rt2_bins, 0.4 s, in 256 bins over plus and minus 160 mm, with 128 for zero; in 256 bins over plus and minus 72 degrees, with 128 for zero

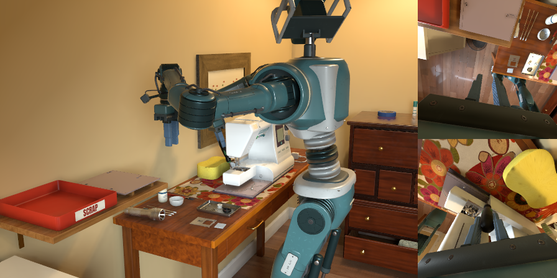R 513 -293 946, -29 -16 -94, 73 -67 -11, 25. L 357 328 1098, 0 0 -100, -1 -100 0, 23. Base. Camera -393 1389 1382, 49 -85 -21, -87 -50 -2

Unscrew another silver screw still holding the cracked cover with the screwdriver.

0 127 128 125 127 127 123 254 128 128 128 128 128 128 201 128 128 128
